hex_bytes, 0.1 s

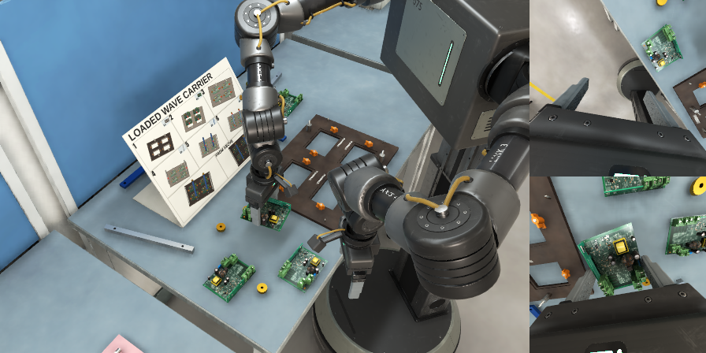R -9 959 792, 0 100 0, -50 0 -87, 80. L 169 870 549, 0 100 0, -6 0 100, 98. Base. Camera 1049, -1 73 69, 100 1 0

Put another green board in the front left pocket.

7C67B17D68008008005C78778578477FF7FFA711BF800800800
